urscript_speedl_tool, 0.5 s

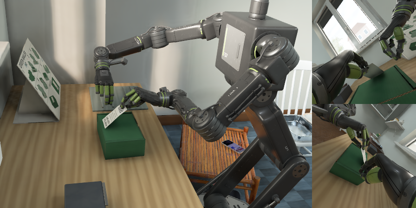R -157 619 1316, 8 95 -30, 24 -31 -92, 0, tips 16 43 123, 24 52 125, 5 48 125, -10 41 60, -21 41 54. L -83 590 1218, -78 58 -24, 56 82 15, 0, tips 16 -44 124, 25 -52 125, 6 -53 124, -10 -43 56, -22 -42 51. Base. Camera 739, 3 42 91, 100 -7 0

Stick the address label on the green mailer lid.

speedl(in_tool([-0.002, 0.028, 0.012, 0.00, 0.00, 0.00]), a=5) # right
rq_move(255) # right
set_thumb([0.000, 0.000, 0.000]) # right
set_index([0.000, 0.000, 0.000]) # right
set_middle([0.000, 0.000, 0.000]) # right
set_ring([0.000, 0.000, 0.000]) # right
set_little([0.000, 0.000, 0.000]) # right
speedl(in_tool([0.002, 0.095, 0.014, -0.15, 0.01, 0.00]), a=5) # left
rq_move(255) # left
set_thumb([0.000, 0.000, 0.000]) # left
set_index([0.000, 0.000, 0.000]) # left
set_middle([0.000, 0.000, 0.000]) # left
set_ring([0.000, 0.000, 0.000]) # left
set_little([0.000, 0.000, 0.000]) # left
set_base([0.000, 0.000, 0.000])
